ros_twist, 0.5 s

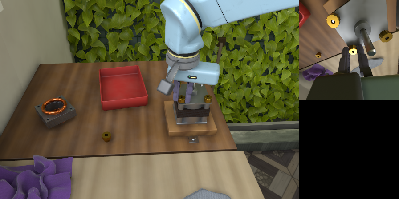R 521 -232 107, 0 0 -100, -96 27 0, 15. Camera 618 215 463, -5 -77 -63, -100 6 1

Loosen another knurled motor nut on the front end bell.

twist: {linear: {x: -0.004, y: 0.015, z: 0.000}, angular: {x: 0.00, y: -0.01, z: 2.18}}
gripper: {position: 0.000}
